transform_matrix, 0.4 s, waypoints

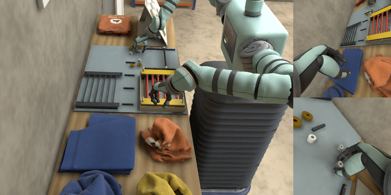R 462 -397 22, 0 0 -100, 100 -1 0, 23, tips 13 21 105, 20 57 106, 5 58 105. L 393 325 260, 0 -1 -100, -77 64 -1, 19, tips 12 -23 105, 20 -55 105, 5 -55 105. Base. Camera 480 1065 927, -4 -75 -66, -100 1 5
right matrix: 0.010 1.000 0.000 0.462 1.000 -0.010 0.001 -0.397 0.001 0.000 -1.000 0.022; gripper: 0.023; thumb: 0.013 0.021 0.105; index: 0.020 0.057 0.106; middle: 0.005 0.058 0.105
left matrix: -0.642 -0.767 0.005 0.393 -0.767 0.642 -0.005 0.325 0.001 -0.007 -1.000 0.260; gripper: 0.019; thumb: 0.012 -0.023 0.105; index: 0.020 -0.055 0.105; middle: 0.005 -0.055 0.105
base: 0.000 0.000 0.000

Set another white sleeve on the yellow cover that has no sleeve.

right gripper: 0.010; thumb: 0.013 0.028 0.105; index: 0.020 0.049 0.106; middle: 0.005 0.051 0.105
left matrix: -0.642 -0.767 0.005 0.393 -0.767 0.642 -0.006 0.324 0.002 -0.008 -1.000 0.260; gripper: 0.020; index: 0.020 -0.054 0.105
